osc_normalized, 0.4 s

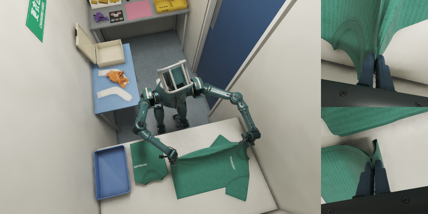R 567 -136 141, 9 0 -100, -100 0 -9, 4. L 567 473 140, 8 0 -100, -100 1 -8, 6. Base. Camera 671 -212 1505, -39 6 -92, 22 97 -3

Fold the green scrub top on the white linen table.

[-0.056, -0.007, 0.302, -0.005, -0.099, 0.000, 1.00, -0.052, -0.013, 0.301, 0.003, -0.101, -0.001, 0.88, 0.000, 0.000, 0.000]
